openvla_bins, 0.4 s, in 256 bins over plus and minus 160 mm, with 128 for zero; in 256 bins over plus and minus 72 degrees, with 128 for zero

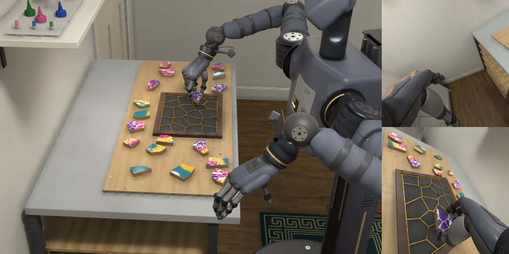R 20 -122 1968, -1 84 54, -75 36 -56, 25, tips 15 19 124, 15 74 125, 6 45 63, -10 41 57, -22 42 51. L 118 173 1187, -1 84 54, 98 -10 17, 96, tips 15 12 123, 21 -106 124, 4 -106 125, -13 -107 122, -28 -104 102. Base. Camera 1867, 1 -84 -54

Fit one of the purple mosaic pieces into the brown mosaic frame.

127 159 93 129 92 104 28 128 128 128 128 128 128 128 128 128 128 129 127 128 128 128 128 128 128 128 128 128 255 128 128 128 128 128 128 128 128 128 128 128 128 128 128 128 128 128 128
